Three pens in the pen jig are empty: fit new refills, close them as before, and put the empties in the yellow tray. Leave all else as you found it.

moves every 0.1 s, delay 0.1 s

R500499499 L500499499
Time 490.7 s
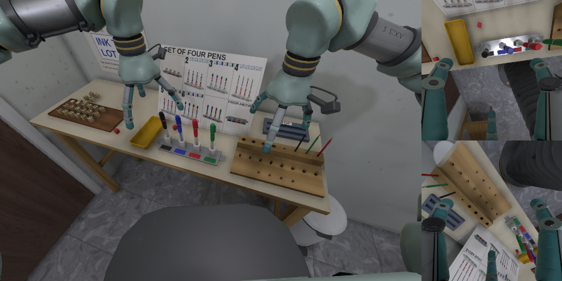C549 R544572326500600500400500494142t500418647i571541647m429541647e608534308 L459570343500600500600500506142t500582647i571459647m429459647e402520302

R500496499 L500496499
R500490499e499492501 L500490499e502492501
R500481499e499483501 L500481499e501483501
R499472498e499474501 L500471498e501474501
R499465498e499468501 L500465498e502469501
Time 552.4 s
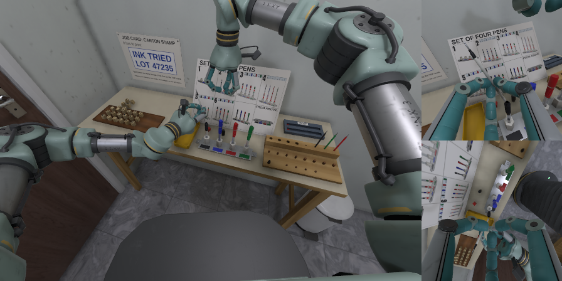C548 R516576373500600501454500411014t500485633i513507633m487508633e570527323 L486601379551520583580453462003t500511647i507495646m495495646e393567304

R590511488500521500500 L477517516451482465500
R589511488500521500500 L478518516452479466500
R589512488499521500500 L480520515453475467500
R589512488499520500500 L483521515453472469500
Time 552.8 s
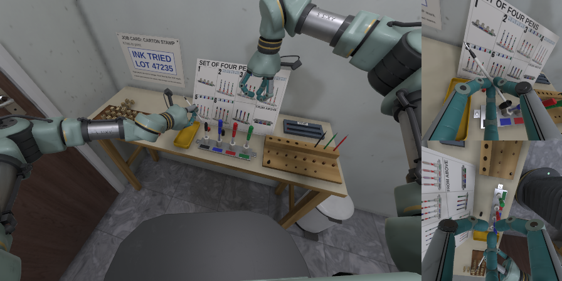C548 R544582376499600501435500424014t500485633i513507633m487508633e593533321 L479610391549543576557418510003t500511647i507495646m495495646e392563312

R589512488499520500500 L486521514454469471500
R589511488500521499500 L488518512455466473500
R589511488500521499500 L492515509456463474500
R589513488500521499500 L494513507457460476500
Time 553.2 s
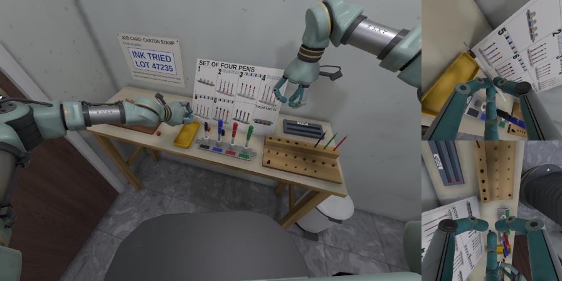C548 R572586373499600500419500441014t500485633i513507633m487508633e610536310 L474617395542564564518425563003t500511647i507495646m495495646e398555316

R588515488500521500500 L496511505458458479500
R582524489500520500500 L497511504460456481500
R572539490500520500500 L499511503461454484500
R556550492500518499500 L499512503462452486500
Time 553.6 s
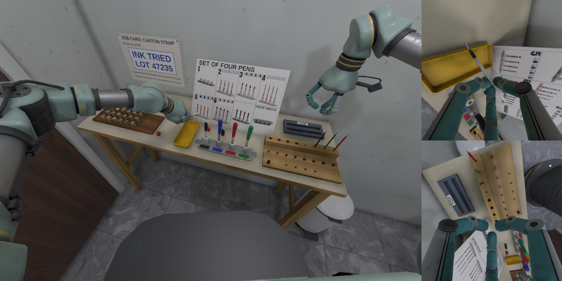C548 R599592369499600501408499460014t500485633i513507633m487508633e621541300 L472622398533581548468461587003t500511647i507495646m495495646e407550321

R535553494500515499500 L500512503464450489500
R517544497500510499500 L500512503466449491500e555505517
R506527498 L501512502468448494500e560508516
L501514502473454497500
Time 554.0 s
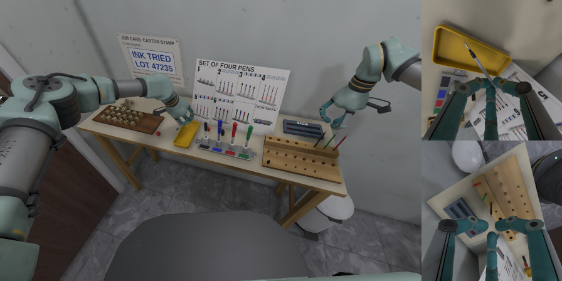C548 R610608368500600500403500475014t500485633i513507633m487508633e623549298 L471627399522593529423499564003t500511647i507495646m495495646e422550326

L502520500481467499500
L501527498489480500500
L500533498
L499530498
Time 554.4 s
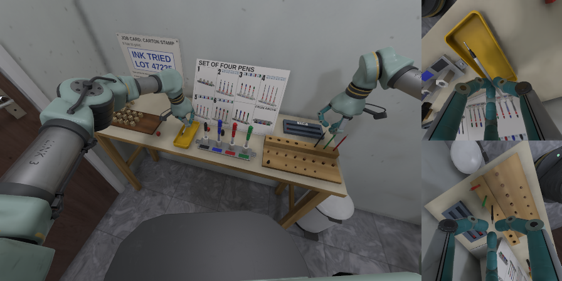C548 R610610368500600500403500476014t500485633i513507633m487508633e623550297 L472634399516598516406510532003t500511647i507495646m495495646e434557328

L499520498
hold
hold
hold
